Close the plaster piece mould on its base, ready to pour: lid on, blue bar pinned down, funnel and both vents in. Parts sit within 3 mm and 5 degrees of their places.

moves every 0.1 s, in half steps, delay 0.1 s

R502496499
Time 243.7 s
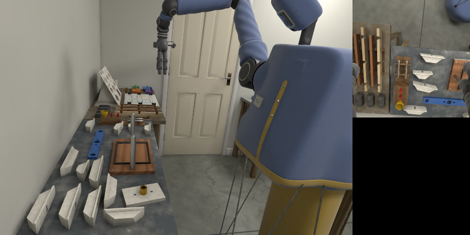C519 R478546597500600499521499402152t500408677i515590678m485590678e586436618

R502494499
R503486497e497494503
R503476497e496484505
R503466497e496472505
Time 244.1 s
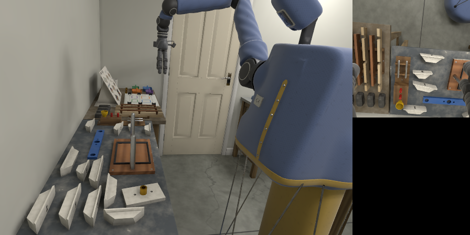C519 R478544597500600499521499402152t500408677i515590678m485590678e586434617

R502460499e496466505
R502450499e498460501
R502444499e500458500
R503446497e500458500
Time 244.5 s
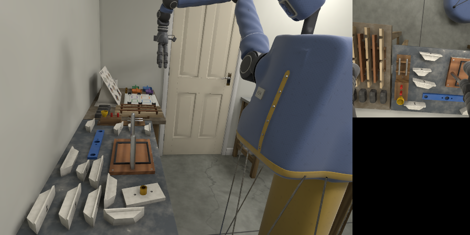C519 R478536597500600499521499402152t500408677i515590678m485590678e586428617

R505452497e497460503
R505456497e496462505
R502456499e496462505
R502454499e497462503
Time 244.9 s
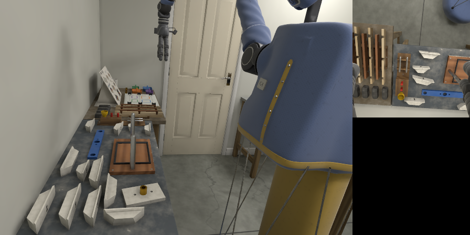C519 R479526597500600499521499402152t500408677i515590678m485590678e587418617

R502456499e497462503
R503454497e497462503
R503456497e496464505
R503456497e496464505
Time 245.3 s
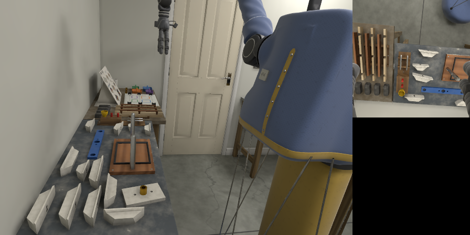C519 R478516597500600499521499402152t500408677i515590678m485590678e587407617

R502456499e497462503
R502456499e497464503
R503458497e496466505
R503458497e496464505
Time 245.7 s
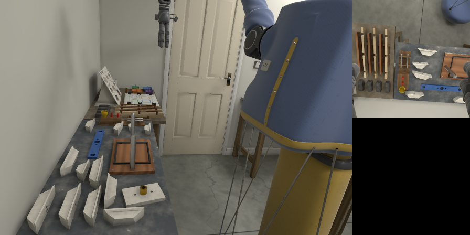C519 R478507597500600499521499402152t500408677i515590678m485590678e587398617

R504454499e497460503
R504454499e496462505
R503452497e496462505
R503456497e495462505
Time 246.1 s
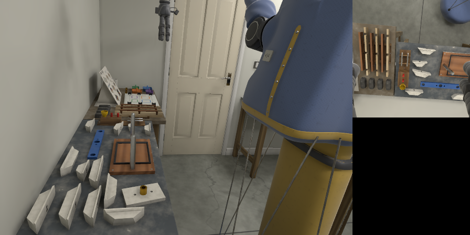C519 R478499597500600499521499402152t500408677i515590678m485590678e587391617

R503456497e497462503
R503456497e497462503
R503460497e496464505
R504468499e493470509
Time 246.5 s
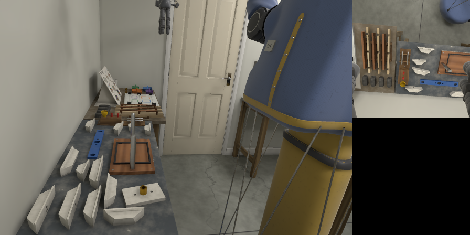C519 R478490597500600499521499402152t500408677i515590678m485590678e587383617

R504480499e493484509
hold
R503496497
hold
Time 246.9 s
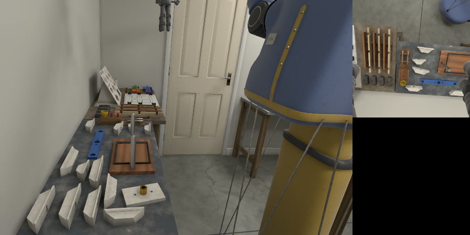C519 R478488597500600499521499402152t500408677i515590678m485590678e586378618

hold
hold
hold
hold
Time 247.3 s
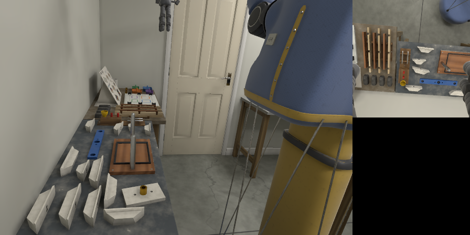C519 R478488597500600499521499402152t500408677i515590678m485590678e586378618

R504498501
R503498503500502500500
R505500504499504502500
R507500506499504502500
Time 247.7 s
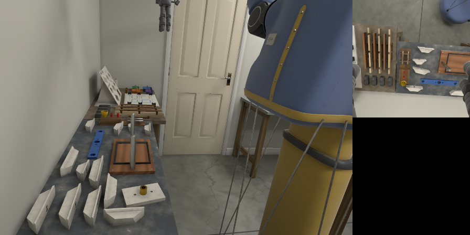C519 R478488597500600499520499402152t500408677i515590678m485590678e586378618

R508502509498506501500
R508502509498506501500
R507506510498508501500
R509506513498508501500
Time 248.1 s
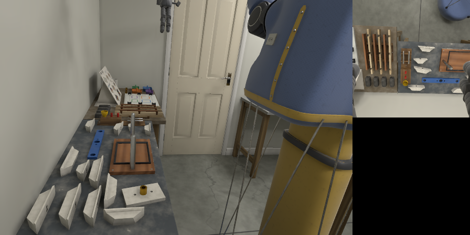C519 R479489600499600498516498401152t500408677i515590678m485590678e588380620

R508508515498510501500
R510508517498510501500
R510510517496512501500
R511512520496512501500
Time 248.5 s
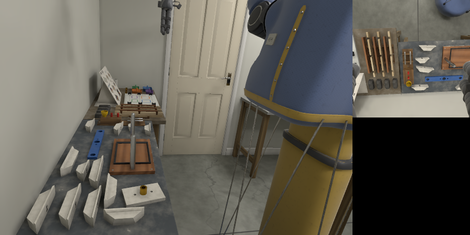C519 R481492604498600495508495400152t500408677i515590678m485590678e592385624

R511516520496512501500
R511518520496514501500
R511520520496516501500
R511522520495516503500
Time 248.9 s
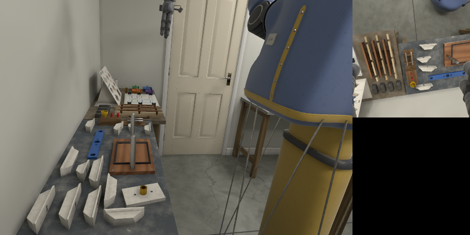C519 R482496608497600492499492400152t500408677i515590678m485590678e594389627

R511522520493516502500e514542531
R513526520494516500500e512544530
R511528520494516500500e509544527
R512532518494516500500e509546527
